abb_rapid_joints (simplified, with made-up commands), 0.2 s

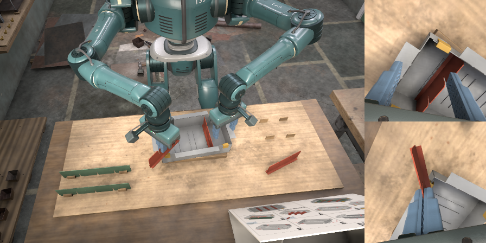R joints 88 20 -81 69 -96 97 -88, 563 -107 162, 1 -1 -100, -69 -72 0, 0. L joints 102 27 -109 91 -80 76 -93, 490 104 117, 0 0 -100, 43 -90 0, 60. Torso joints 365. Base. Camera 979 -67 833, -60 3 -80, 9 100 -2
T_ROB_R: MoveAbsJ [87.9,19.8,-80.6,68.8,-95.7,97.2,-87.6], v10, fine, tool0;
T_ROB_R: g_MoveTo 0.2;
T_ROB_L: MoveAbsJ [101.6,26.7,-108.8,90.9,-79.7,76.2,-93.1], v10, fine, tool0;
T_ROB_L: g_MoveTo 60.3;
Set_torso [365.2];
Set_base [0.0,0.0,0.0];

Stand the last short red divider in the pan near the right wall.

T_ROB_R: MoveAbsJ [87.7,19.1,-80.7,73.4,-94.9,97.7,-91.3], v200, fine, tool0;
T_ROB_R: g_MoveTo 0.0;
T_ROB_L: MoveAbsJ [101.8,28.7,-109.4,89.4,-79.4,76.4,-87.6], v150, fine, tool0;
Set_base [-0.1,0.0,0.0];
